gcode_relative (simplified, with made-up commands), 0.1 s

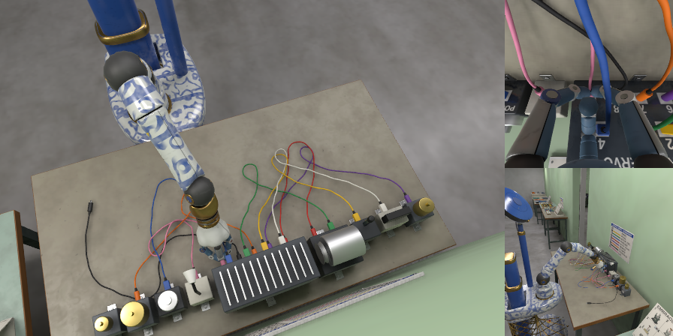R 677 79 46, 54 0 -84, 42 87 27, 9, tips 0 -6 140, 7 8 145, 17 -10 96. Base. Camera 857 83 1086, -37 16 -92, 34 94 2

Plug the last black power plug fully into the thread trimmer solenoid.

G91 G1 X0.8 Y-0.4 Z0.0
